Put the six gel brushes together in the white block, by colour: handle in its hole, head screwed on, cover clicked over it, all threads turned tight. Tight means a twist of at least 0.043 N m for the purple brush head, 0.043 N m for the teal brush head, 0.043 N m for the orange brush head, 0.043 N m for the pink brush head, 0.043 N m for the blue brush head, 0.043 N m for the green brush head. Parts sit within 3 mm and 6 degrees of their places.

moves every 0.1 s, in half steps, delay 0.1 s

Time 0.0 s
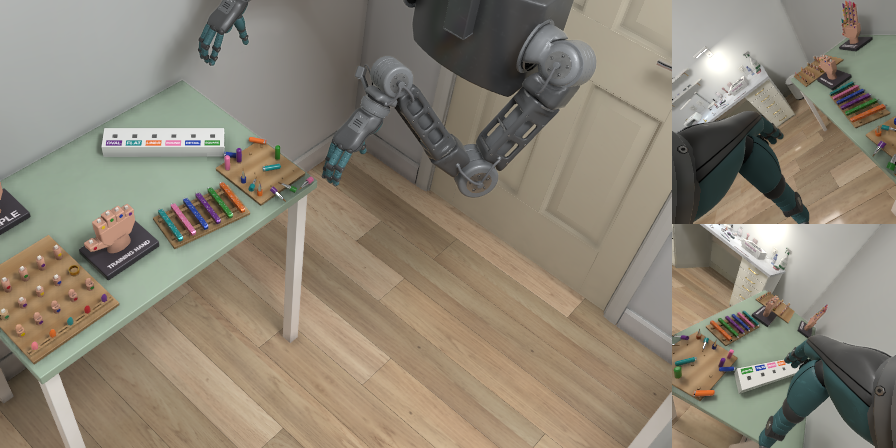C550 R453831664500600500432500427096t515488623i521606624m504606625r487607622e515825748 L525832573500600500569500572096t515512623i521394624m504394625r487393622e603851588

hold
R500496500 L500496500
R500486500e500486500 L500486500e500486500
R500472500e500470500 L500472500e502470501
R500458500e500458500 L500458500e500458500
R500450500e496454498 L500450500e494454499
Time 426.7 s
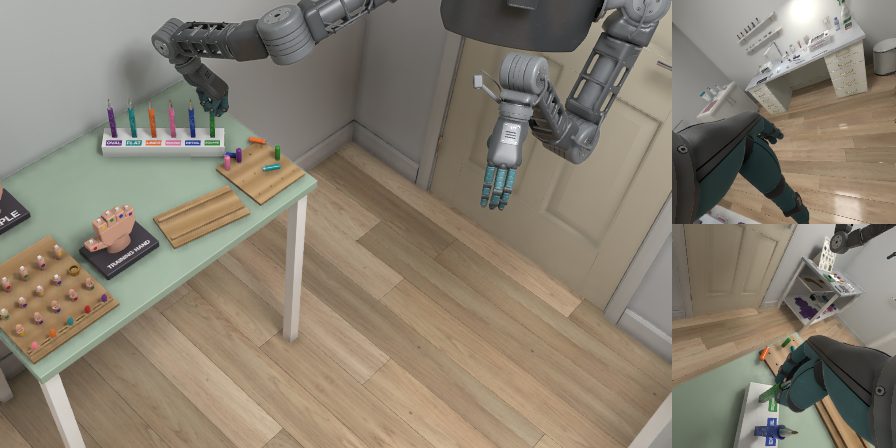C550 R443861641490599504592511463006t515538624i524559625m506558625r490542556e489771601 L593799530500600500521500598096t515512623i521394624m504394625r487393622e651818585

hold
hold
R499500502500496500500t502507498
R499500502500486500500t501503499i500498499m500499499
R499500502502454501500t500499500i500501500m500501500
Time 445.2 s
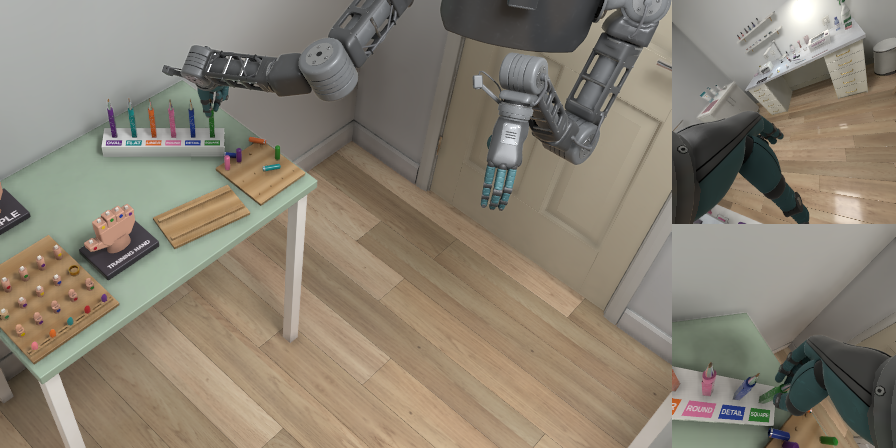C550 R443861641497599489518512598015t515532624i524562626m506561625r490540562e512776581 L593799530500600500521500598096t515512623i521394624m504394625r487393622e651818585

R500500500502416501500e510454478
R498500499502426501500
R498500499500430500500e487456494
R502500501503434499500
R502500501503436499500
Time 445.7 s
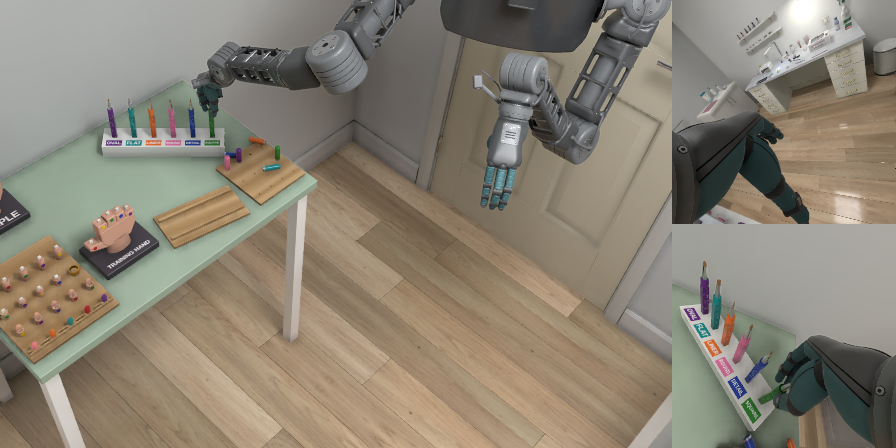C550 R443861641504599489449511585015t515532624i524562626m506561625r490540566e516767576 L593799530500600500521500598096t515512623i521394624m504394625r487393622e651818585

R500500500501440498500
R500500500500460500500
hold
hold
R498500499
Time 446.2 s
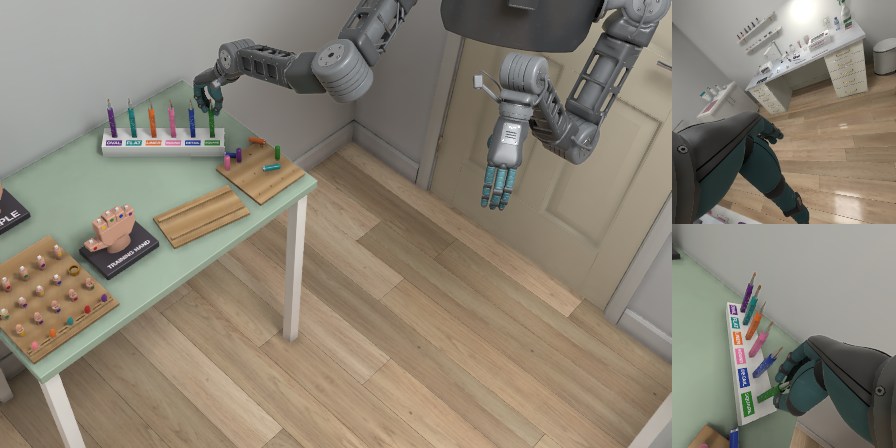C550 R443861641507599493423510563015t515532624i524562626m506561625r490540566e519772575 L593799530500600500521500598096t515512623i521394624m504394625r487393622e651818585

Rt500504501i500494500m500496501
R499500502500502500500
R497500501500504500500t500504500m500496500
R498500499500506500500t501504499m500498499
R500502500500512500500t501508497i499496498m500497498r500500498
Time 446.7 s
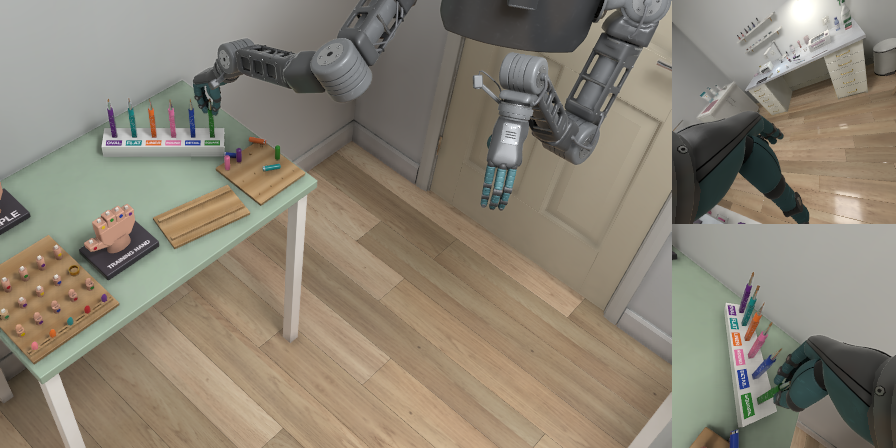C550 R443861642507599492425510565009t514534625i524558626m506558626r490540566e518771576 L593799530500600500521500598096t515512623i521394624m504394625r487393622e651818585

R500502500500530500500r500500497
R500500500500548500500i499496498
R499500497498558499500t502507498i499495499m499497499r500500497e473460506
R498500499500562500500t502506498i499496499r500500497e502508501
R501500503500570500500t502507498e526560500
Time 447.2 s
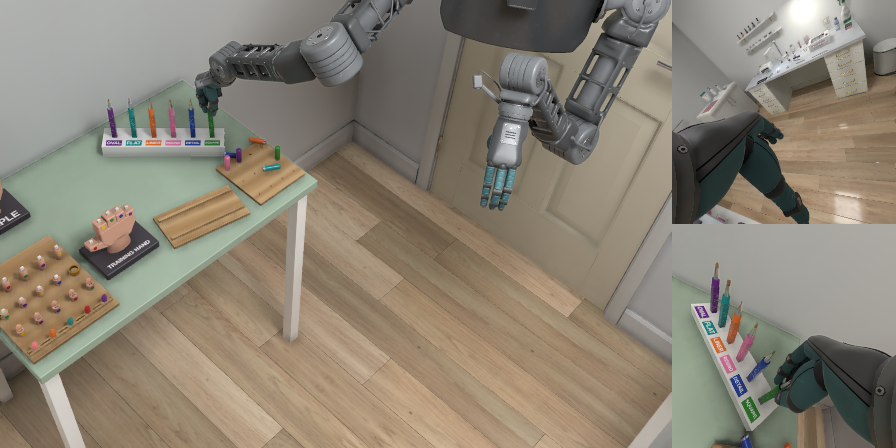C550 R443861641505599489452512587006t514536624i524557626m506557625r490541562e513763576 L593799530500600500521500598096t515512623i521394624m504394625r487393622e651818585

R503500503500576500500m500498499r500500497e525574507
R504500502500584500500t502508498i498495498m500497499
R500500500500596500500t502509497i498494498r500501497
R500500500500606500500t502510497m500497498
R502500501500610500500r500501498e436498546
